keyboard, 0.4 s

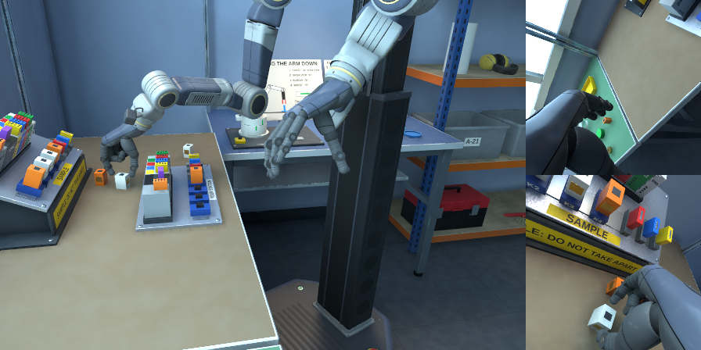R -344 399 906, 0 100 0, -99 0 17, 23, tips 15 20 124, 15 73 125, 6 44 74, -10 40 66, -21 39 59. L 79 241 577, 7 92 -38, 98 0 19, 96, tips 15 12 123, 21 -106 124, 4 -106 125, -13 -107 122, -28 -104 102. Base. Camera 1244, 1 40 91, 100 -3 0

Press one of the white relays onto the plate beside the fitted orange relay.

R> f15 x11 thumb 0 4 0 index 0 -5 0
